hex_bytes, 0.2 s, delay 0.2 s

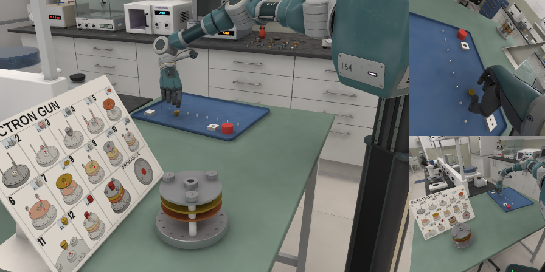R -107 483 1339, 0 100 0, 24 0 -97, 16, tips 17 25 106, 17 69 107, 6 43 74, -10 40 67, -21 39 60. Base. Camera 523, 0 41 91, 100 1 0

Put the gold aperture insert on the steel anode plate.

8007F988C800800800D48800800800800800800800800800800800800800800800800800800
